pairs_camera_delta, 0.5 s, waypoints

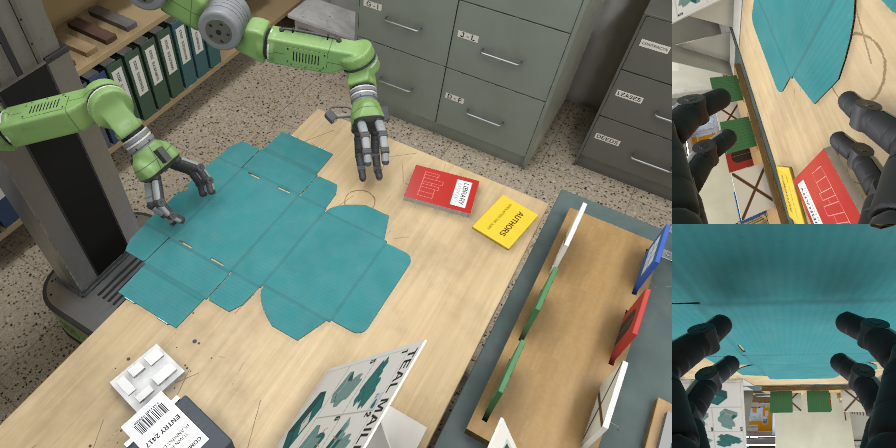R -304 -42 1183, 53 76 38, 53 -65 55, 78, tips 19 -47 147, 18 47 147, -18 47 147, -18 -47 147. L 79 -121 1202, 11 97 -23, -6 24 97, 80, tips 18 48 147, 18 -48 146, -18 -48 147, -18 48 147. Base. Camera 934, 1 -64 -77

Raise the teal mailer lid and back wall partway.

R: position x=-6 y=+10 z=+24 rotation rx=-6.6 ry=+8.2 rz=-6.8 grip=-1 index index_x=+0 index_y=+0 index_z=+0 middle middle_x=+0 middle_y=+0 middle_z=+0 ring ring_x=+0 ring_y=+0 ring_z=+0 | L: position x=-4 y=+25 z=+5 rotation rx=-0.5 ry=+0.0 rz=+0.7 grip=+1 thumb thumb_x=+1 thumb_y=+0 thumb_z=-1 index index_x=+0 index_y=+0 index_z=+0 middle middle_x=+0 middle_y=+0 middle_z=+0 ring ring_x=+0 ring_y=+1 ring_z=+0 | base forward=+0 left=+0 turn_left=+0.0
